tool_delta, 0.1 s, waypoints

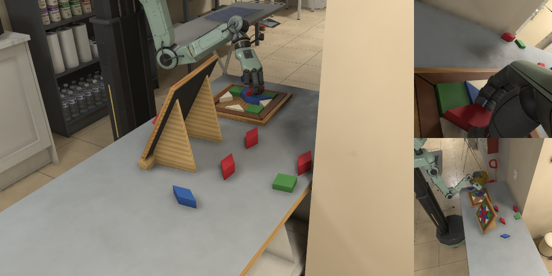R 153 696 1634, 1 100 0, 25 0 -97, 36, tips 20 27 149, 31 82 150, 8 83 149, -14 51 67. Base. Camera 755, -3 49 87, 100 5 0

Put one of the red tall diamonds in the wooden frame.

R500499502500500501485t501510498i499493499m500496499r500500500 B500500500
